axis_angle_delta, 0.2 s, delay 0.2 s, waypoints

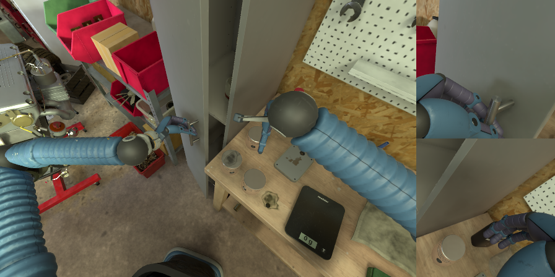R 670 -125 1179, 0 0 -100, 100 0 0, 116, tips 15 -27 139, 23 111 142, 6 111 142, -11 111 137. L 659 118 1079, 43 -72 -54, -86 -51 -1, 0, tips 13 -31 146, 20 -40 139, 6 -46 142, -11 -56 138. Camera 309 -63 1677, 48 17 -86, 33 -95 0

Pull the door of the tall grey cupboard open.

right position: 0.0 0.1 0.0
left position: -4.2 6.0 0.0; rotation: 0.00 0.05 -1.00 13.3; thumb: 0.5 -3.4 -0.7; index: -0.2 1.5 -0.8; middle: -0.1 1.5 -0.7; ring: 0.1 0.7 -0.3
